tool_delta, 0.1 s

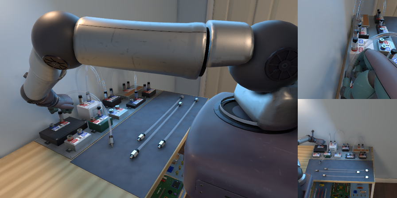R -411 363 716, -46 81 37, 63 0 78, 2, tips 17 33 107, 18 57 108, 6 44 74, -10 40 66, -21 39 60. Base. Camera 451, -1 40 91, 100 3 0

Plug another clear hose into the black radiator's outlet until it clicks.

R497497503500500500498t500503500i500497500m500500500r500501499l500500500 B500500500
